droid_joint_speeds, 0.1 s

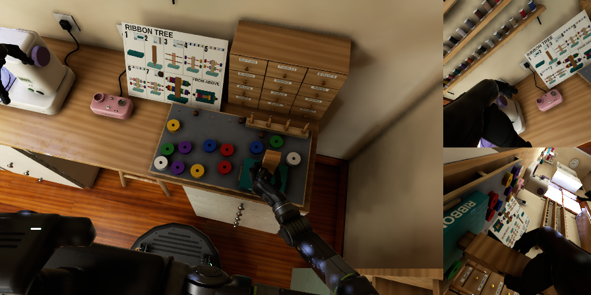R joints 21 97 -67 123 -108 -31 94, 394 -346 173, 97 -7 -23, 7 100 -1, 37, tips 16 20 124, 24 72 125, 6 72 125, -10 42 56, -22 42 51. L joints 96 62 -45 109 81 -109 40, 412 322 469, 0 0 -100, -100 0 0, 96, tips 15 12 123, 24 -105 124, 6 -106 125, -10 -40 66, -22 -39 60. Torso joints 320. Base. Camera 72 -250 1059, 38 7 -92, 17 -99 0

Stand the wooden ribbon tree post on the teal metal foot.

[-0.02, -0.06, -0.02, -0.04, -0.01, -0.02, -0.04, 0.76, 0.000, 0.000, 0.000, 0.000, 0.000, 0.000, 0.000, 0.000, 0.000, 0.000, 0.000, 0.000, 0.000, 0.000, 0.000, 0.00, 0.00, 0.00, 0.00, 0.00, 0.00, 0.00, 0.00, 0.000, 0.000, 0.000, 0.000, 0.000, 0.000, 0.000, 0.000, 0.000, 0.000, 0.000, 0.000, 0.000, 0.000, 0.000, 0.000, 0.000, 0.000, 0.00]
